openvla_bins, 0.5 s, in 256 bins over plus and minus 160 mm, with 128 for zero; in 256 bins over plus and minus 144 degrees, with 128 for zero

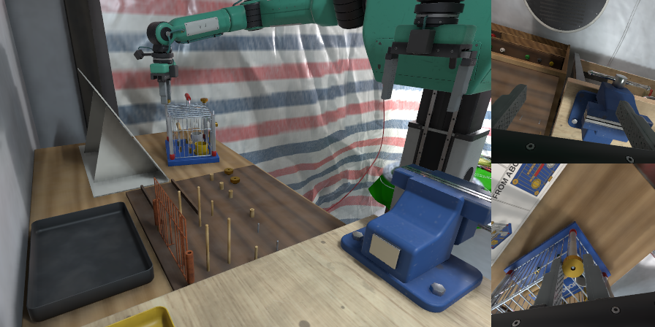R -271 -218 1074, -2 92 39, 15 -38 91, 24. L 310 -118 567, -2 92 39, 59 32 -74, 110. Base. Camera 387, 2 -92 -39

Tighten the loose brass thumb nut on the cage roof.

128 128 129 127 180 150 36 128 128 128 128 128 128 255 128 128 128
